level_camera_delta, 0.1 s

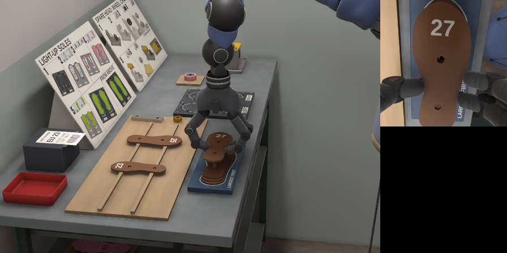R 55 721 1466, 0 100 -1, 98 0 -19, 44, tips 0 -36 159, 15 34 160, -15 29 159. Camera 789, -1 41 91, 100 3 0

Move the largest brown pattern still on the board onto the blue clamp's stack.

R501502500500500500485t500505499i500496499m500495498
